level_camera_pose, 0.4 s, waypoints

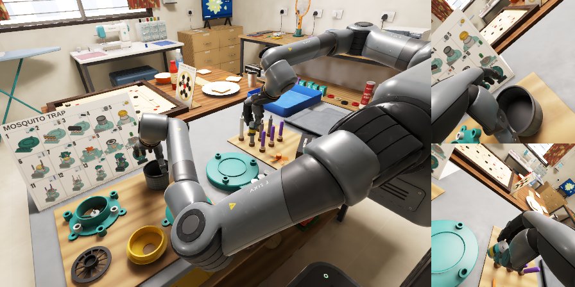R 118 415 746, 1 100 1, -46 -1 89, 18, tips 17 28 123, 25 63 124, 6 62 125, -14 42 56. L -233 501 646, 0 100 -1, 59 -1 -80, 96, tips 17 27 115, 31 -119 115, 6 -121 116, -19 -120 113. Base. Camera 598, -2 55 83, 100 4 0
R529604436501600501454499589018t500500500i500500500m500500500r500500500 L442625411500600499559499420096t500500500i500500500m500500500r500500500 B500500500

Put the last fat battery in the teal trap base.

R521616398500600501445499583004t501512497i499493498m500494498 Lt500500499
